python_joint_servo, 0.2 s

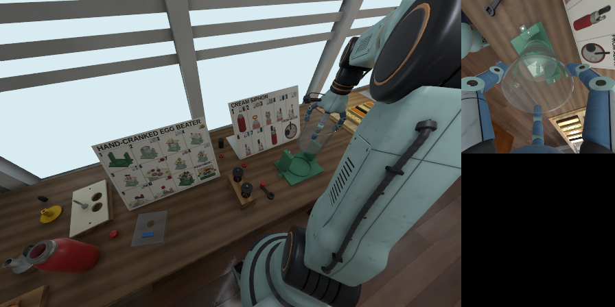R joints 48 12 97 3 68 10, 317 -337 270, 0 0 -100, 51 -86 -1, 105, tips 0 -62 147, 52 29 147, -53 30 147. Torso joints 318. Base. Head -25 50. Camera 39 177 666, 58 -27 -77, -42 -91 0
arm.servo_j([0.836, 0.215, 1.695, 0.060, 1.188, 0.179])
arm.gripper.move(0.105)
arm.move_thumb(0.000, -0.062, 0.147)
arm.move_index(0.052, 0.029, 0.147)
arm.move_middle(-0.053, 0.030, 0.147)
torso.move(0.318)
base.move(0.000, 0.000, 0.000)
head.move(-0.437, 0.871)

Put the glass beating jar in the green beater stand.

arm.servo_j([0.842, 0.223, 1.718, 0.061, 1.156, 0.170])
arm.gripper.move(0.090)
arm.move_thumb(0.000, -0.048, 0.147)
arm.move_index(0.028, 0.019, 0.145)
arm.move_middle(-0.028, 0.018, 0.145)
head.move(-0.435, 0.872)
